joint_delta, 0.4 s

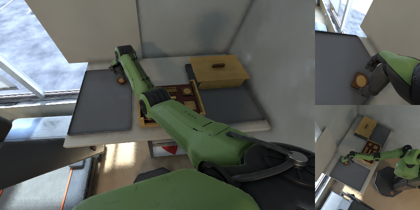R joints 55 -16 42 -62 -16, 716 49 51, -1 -1 -100, 89 45 -1, 59, tips 15 10 124, 24 83 125, 6 84 125, -10 40 66. Torso joints 659. Base. Camera 117 -18 601, 52 -14 -84, -26 -97 0

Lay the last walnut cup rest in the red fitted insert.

R495500494514499501t500500500i500500500m500500500r500500500
